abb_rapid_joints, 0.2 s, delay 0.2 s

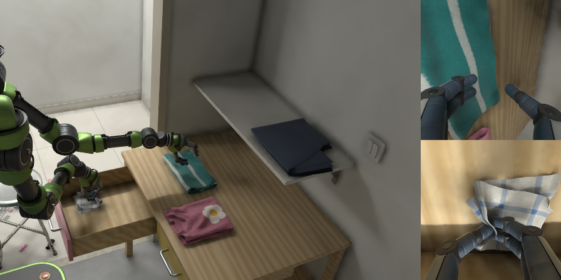R joints -59 16 66 135 62 74, 419 186 638, 11 0 -99, -99 0 -11, 0, tips 0 -5 141, 12 7 144, -12 6 144. L joints -11 34 58 9 -12 169, 846 70 839, 62 -12 -77, 75 -20 63, 44, tips 0 31 145, 12 -30 147, -12 -30 147. Torso joints 547. Base. Camera 53 -1356 2104, 43 69 -58, 88 -46 10
T_ROB_R: MoveAbsJ [-59.3,16.0,65.9,135.3,62.4,74.1], vmax, fine, tool0;
T_ROB_R: g_MoveTo 0.0;
T_ROB_R: Set_thumb [0.0,-5.5,141.4];
T_ROB_R: Set_index [11.5,6.6,143.9];
T_ROB_R: Set_middle [-11.5,6.0,143.9];
T_ROB_L: MoveAbsJ [-11.0,33.6,58.0,8.9,-12.4,168.9], vmax, fine, tool0;
T_ROB_L: g_MoveTo 43.9;
T_ROB_L: Set_thumb [0.0,31.0,145.3];
T_ROB_L: Set_index [11.5,-29.7,146.5];
T_ROB_L: Set_middle [-11.5,-30.3,146.6];
Set_torso [547.0];
Set_base [0.0,0.0,0.0];

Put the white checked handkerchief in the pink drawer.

T_ROB_R: MoveAbsJ [-58.7,16.6,65.1,135.9,62.0,73.5], vmax, fine, tool0;
T_ROB_R: Set_thumb [0.0,-13.5,143.4];
T_ROB_R: Set_index [11.5,13.6,145.0];
T_ROB_R: Set_middle [-11.5,14.0,145.0];
T_ROB_L: g_MoveTo 44.1;
T_ROB_L: Set_thumb [0.0,31.3,145.2];
T_ROB_L: Set_index [11.5,-29.3,146.6];
T_ROB_L: Set_middle [-11.5,-30.2,146.6];
Set_base [-0.1,0.0,0.0];
